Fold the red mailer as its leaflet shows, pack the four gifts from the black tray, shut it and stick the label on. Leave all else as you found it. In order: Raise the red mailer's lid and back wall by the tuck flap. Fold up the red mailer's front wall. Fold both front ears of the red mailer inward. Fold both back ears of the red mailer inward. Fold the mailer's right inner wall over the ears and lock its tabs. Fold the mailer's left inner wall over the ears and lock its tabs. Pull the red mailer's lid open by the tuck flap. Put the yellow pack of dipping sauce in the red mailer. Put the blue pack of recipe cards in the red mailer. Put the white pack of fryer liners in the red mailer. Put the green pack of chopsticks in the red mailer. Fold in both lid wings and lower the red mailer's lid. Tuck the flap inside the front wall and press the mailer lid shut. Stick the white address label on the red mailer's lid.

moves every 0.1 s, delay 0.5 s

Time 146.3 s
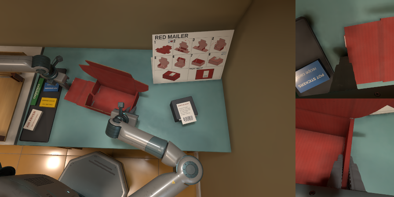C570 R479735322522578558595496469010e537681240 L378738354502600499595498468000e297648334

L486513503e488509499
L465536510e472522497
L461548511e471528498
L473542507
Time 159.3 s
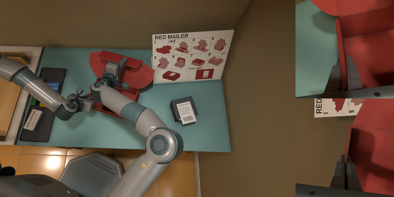C570 R472694375531536588488593466002e512642262 L421735342518578559594503467010e345642340

R485441454467499512500e503481488
R485436446469498511534e498473487
R496439448475498509500
R504453461484499505500
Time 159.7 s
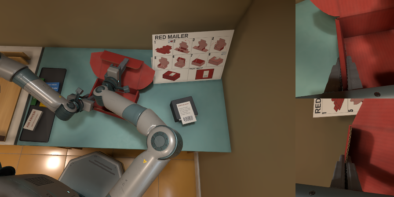C570 R472691373530544585486590459013e513641261 L421735342518578559594503466010e345642340

R506474478492500503500
R503490491
hold
hold
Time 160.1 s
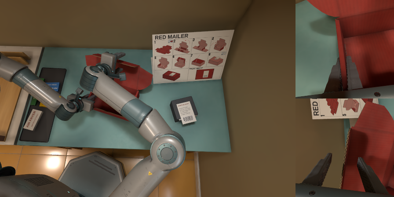C570 R468671357521574564476567430069e514632255 L421735342518578559594503466010e345642340

hold
hold
hold
R498499500
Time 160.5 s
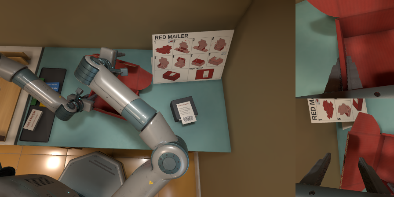C570 R470665351519579558474561425069e514629252 L421735342518578559594503467010e345642340

hold
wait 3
R525502495501494499500 L500487500499498503500
R550505491502488498512 L501470500496497503516e497476491
R571507486502484498500 L502448498491497505500e487459484
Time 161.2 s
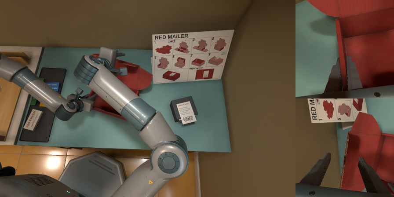C570 R469664352519579558474562425069e514629252 L421735342518578559594503467010e345642340

R574506484503482498519 L500435494485498507511
R573506484503482498500 L496433492481504509500
R571506486503482498511 L492441492481512510500
R571507487502482498500 L488462496485524511500
R568506488502483498511 L484482500489534511500
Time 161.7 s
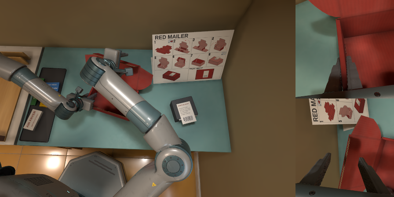C570 R479666350516578561482563424081e525634244 L421729343516580557595504468025e343635338

R548504491502489498500e515517475 L482497502492540511500
R523501495 L481502503494542511500
R504499498 L480503503495543510500e477517505
R498498499500500499500 L477504502495543510500e479516504
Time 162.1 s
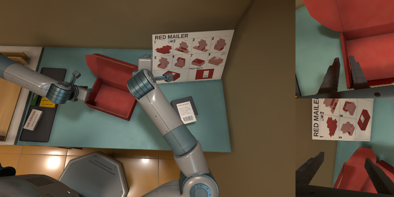C570 R505668345503576565500565424104e539646227 L420707340509592539591508460025e332624333

L474505501494543510500e479516503
L469506500494543511500
L458509497494542511500
L445512494494538510508
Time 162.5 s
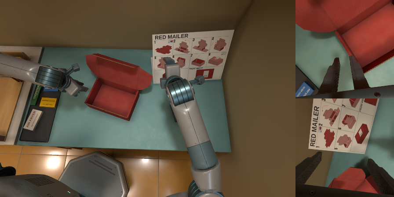C570 R521670342496574567510567426115e543650220 L415705341511596526567512427025e324629334

L434516489494527508500
L428518486495515506515e442521486
L426519482496504504500
L426519481497496502523
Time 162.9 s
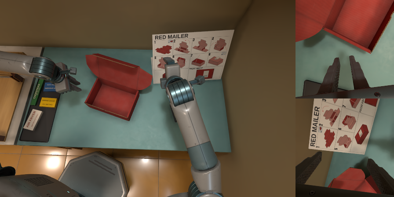C570 R521670342496574567511567426115e543650220 L405707342508599512513511401025e313636335

L427520480497492502500
L431519481497490501500
L452513486
L476506492499496501500
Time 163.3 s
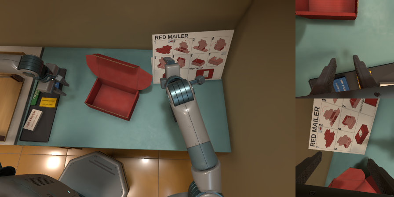C570 R521670342496574567511567426115e543650220 L382713339502600504482504402044e293644331

hold
hold
hold
L500513499
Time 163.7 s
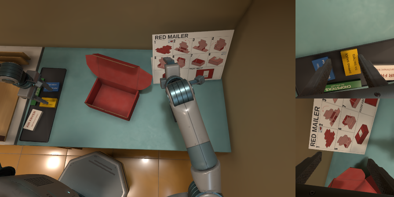C570 R521670342496574567511567426115e543650220 L357720332501600500490500400067e271655320

L500528499e502509504
L500539499e503512505
L500540499e501511504
L500531499e502510504
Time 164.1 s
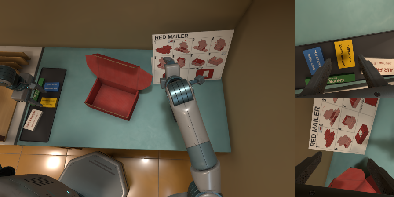C570 R521670342496574567511567426115e543650220 L354721331500600500492500400067e270655319

L500521499
L500511499
L500504499
hold
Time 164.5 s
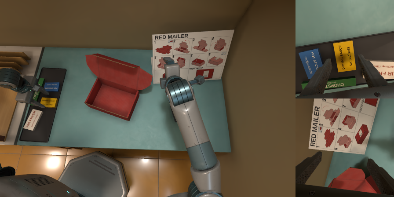C570 R521670342496574567511567426115e543650220 L354729331500600500492500400067e270658320

L500499499500500500485
hold
hold
hold
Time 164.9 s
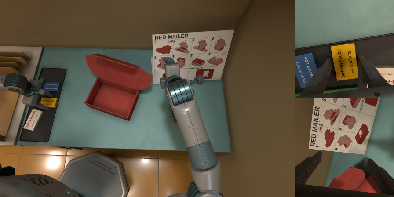C570 R521670342496574567511567426115e543650220 L354738331500600500492500400067e270661321

hold
L500499499500500500497
hold
hold
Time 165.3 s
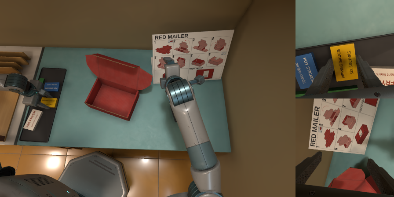C570 R521670342496574567511567426115e543650220 L354739331500600500492500400054e270661321

L501474500
L505450501501501500500
L520438506501503500500
L537445510500506500500e537463518
L554459515500509500500e556465528
L564471518500510500500e564468530
L569479518500511500500e569476530
L570482517500510500500e571479526
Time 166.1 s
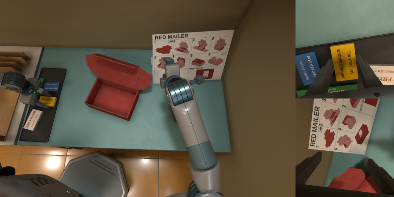C570 R520670342496574567511567426115e543650220 L355729332500600500492500400054e272656321

L572484513500510499500e572483522
L573486509501509499500e573485518
L573490503501507499500e573488514
L574493497501505499500e574491510
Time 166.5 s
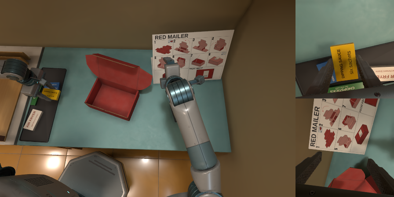C570 R521670342496574567511567426115e543650220 L374715337500600500481500402054e292644331

L573496490e573494506
L571500485e572497502
L566510482e567504501
L557523483e560512501
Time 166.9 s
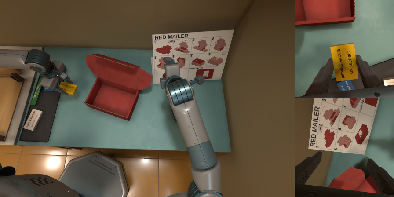C570 R521670342496574567511567426115e543650220 L396710342499600499471499404054e311639336

L539539488e541521504
L520553494e525528507
L505561498500500499500e512533509
L499561499e507534509
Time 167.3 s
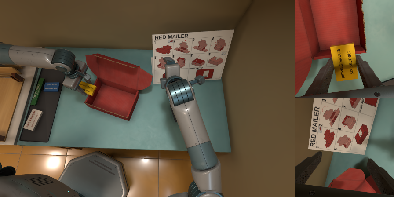C570 R521670342496574567511567426115e543650220 L422708339499600500467500406054e337636338

L498546499
L499528499500500499513
L499511499
hold
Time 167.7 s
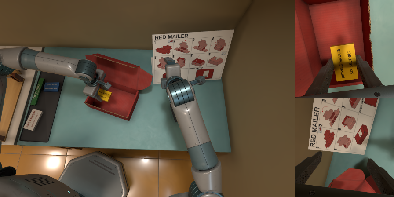C570 R521670342496574567511567426115e543650220 L438723334499600500467500406054e355644340

hold
hold
hold
hold
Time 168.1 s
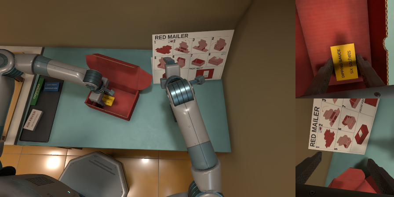C570 R521670342496574567511567426115e543650220 L438738334500600500467500406067e356651342

L498499500
hold
L497499500
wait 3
L499473500
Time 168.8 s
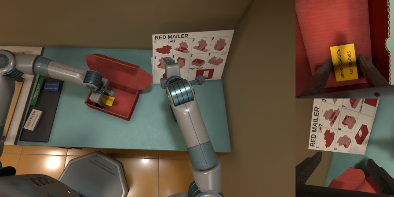C570 R521670342496574567511567426115e543650220 L438739334500600500467500406067e355651342

L499447500e498473493
L500426500e497461489
L496425499
L483435504501500500500
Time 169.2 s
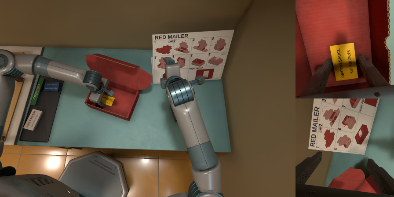C570 R521670342496574567511567426115e543650220 L438739334500600500467500406067e355651342

L466450509
L448472516502500500500e450489499
L435491519502500500500e438498500
L428504520502498500500
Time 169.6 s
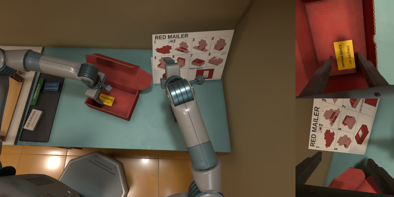C570 R521670342496574567511567426115e543650220 L438721335500600500467500406067e354643340

L426509520502496500500
L426511519501494500500
L426514518500491500500e432518491
L426516517499489500500e435518487
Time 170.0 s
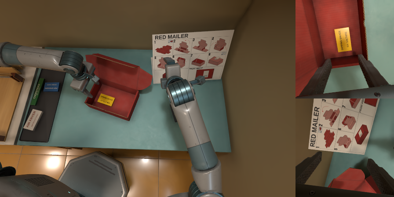C570 R521670342496574567511567426115e543650220 L426705338501600502467502406067e343635338

L427517517499487501500
L427518516498485501500
L428518515498484501503
L428519515498483501500e447524477
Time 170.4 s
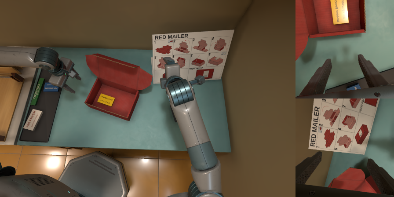C570 R521670342496574567511567426115e543650220 L400709346502600504471504404067e317638337

L432518514498484501500e453521476
L453512509499489501500
L476506504
L494501500500498501500
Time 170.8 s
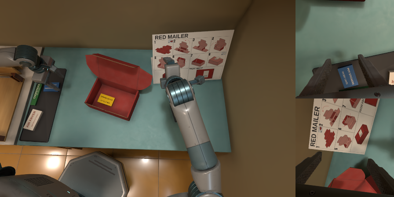C570 R521670342496574567511567426115e543650220 L372716353501600502490502401070e288648330

hold
hold
hold
hold
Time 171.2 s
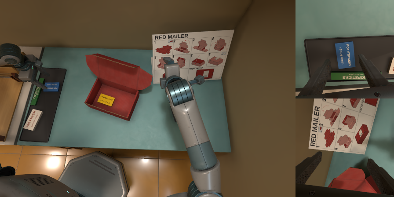C570 R520669342496574567511567426115e543650220 L353721357501600500505500400070e275654323

hold
hold
L501498499
hold
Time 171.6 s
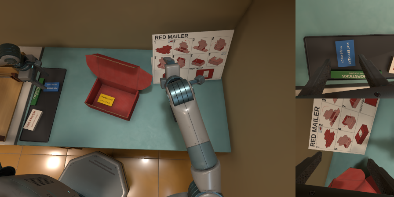C570 R521670342496574567511567426115e543650220 L353721357500600500505500400070e275654323

hold
L501499499
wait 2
L500514498500502500500
L500528498500503500500
L500539498500504500500
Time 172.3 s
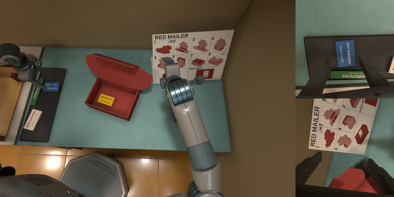C570 R521670342496574567511567426115e543650220 L353721357500600500505500400070e275654323

L500540498500504500500
L500532498
L500521498
L500510499
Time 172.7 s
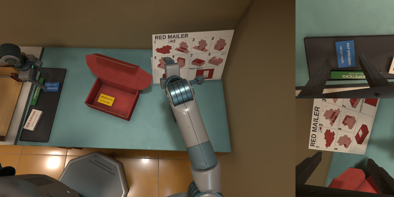C570 R521670342496574567511567426115e543650220 L354723357500600500504500400070e275655324

hold
L500500499
L500499499501500500485
hold
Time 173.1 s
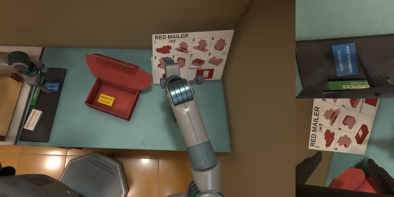C570 R521670342496574567511567426115e543650220 L354736357500600500500500400070e275659325

hold
L500499499500500500496
hold
hold
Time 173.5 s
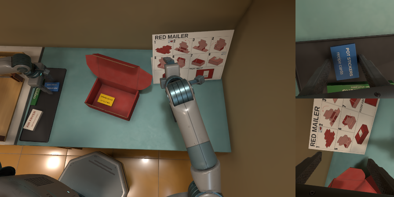C570 R521670342496574567511567426115e543650220 L354738356500600500500500400070e275661325

L502472499e502487499
L507446498500502499500e506477499
L525435494500505500500e520469507
L544444488500509500500e537468516
L563460484500513501500e553469524
L572472482500515500500e562473526
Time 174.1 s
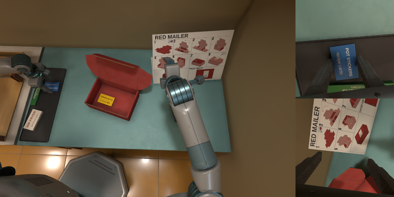C570 R521670342496574567511567426115e543650220 L354738356500600500500500400057e275660325

L576479481500514500500e567474524
L576483480500513499500e569478521
L576486479500511499500e571482518
L577488479500510499500e573485514
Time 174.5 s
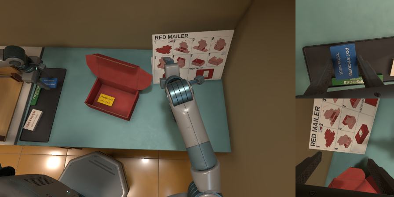C570 R520669342497574567511567426115e543650220 L361720355500600500495500400057e280652326

L577491478500508499500e575487510
L577494477500506499500e576490506
L576496476e576495503
L576498476500502499500e577498499
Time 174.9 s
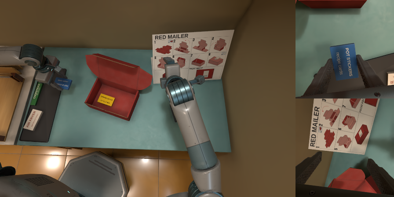C570 R521670342496574567511567426115e543650220 L390711348499600500476500403057e309640336

L576500475e577499494
L576502475e577502490
L573507476e574506487
L566517479e567513487
